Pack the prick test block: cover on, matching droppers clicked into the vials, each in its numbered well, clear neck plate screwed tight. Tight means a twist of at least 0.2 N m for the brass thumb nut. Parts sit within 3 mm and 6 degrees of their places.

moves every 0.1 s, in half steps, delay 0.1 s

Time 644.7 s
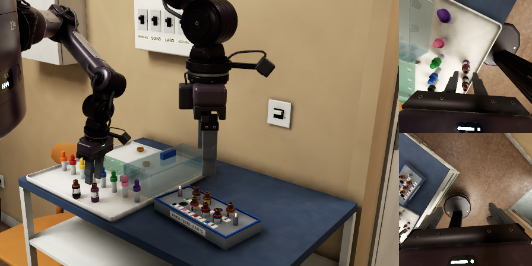C518 R503569422500600500505500400110e446483376 L426641551487599505461500408033e396533597

L501534496
L498530498
L498520498
L498512498
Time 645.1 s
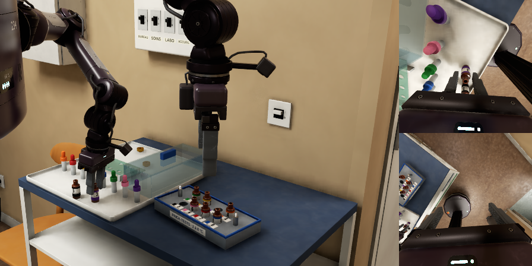C518 R503570422500600500505500400110e445483376 L426647550487599505461500408033e399535597

hold
hold
L500498498500500500467
hold
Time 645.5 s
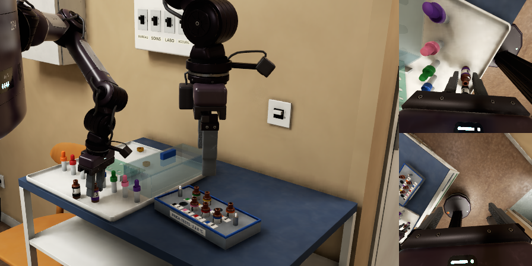C518 R503569422500600500505500400110e445483376 L426647551487599505461500408033e400535597

L498500498
hold
hold
hold
